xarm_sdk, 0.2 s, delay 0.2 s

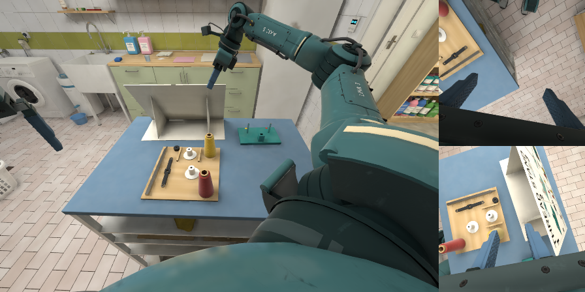R 538 -447 294, 35 29 -89, 66 -75 1, 44. L 459 69 318, 0 0 -100, 0 100 0, 110. Base. Head -44 42. Camera 89 -58 509, 54 -52 -67, -69 -72 0
right.set_servo_cartesian([537.5, -447.5, 294.4, 179.3, -26.9, 41.4])
right.set_gripper_position(338)
left.set_servo_cartesian([459.4, 68.9, 317.7, 180.0, 0.0, -179.9])
left.set_gripper_position(850)
base.move(0.0, 0.0, 0.0)
head.move(-43.9, 41.9)

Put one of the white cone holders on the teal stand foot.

right.set_servo_cartesian([499.4, -372.3, 215.3, 180.0, -15.3, 64.8])
left.set_servo_cartesian([459.7, 69.0, 317.9, 180.0, 0.0, -180.0])
base.move(0.1, 0.0, 0.0)
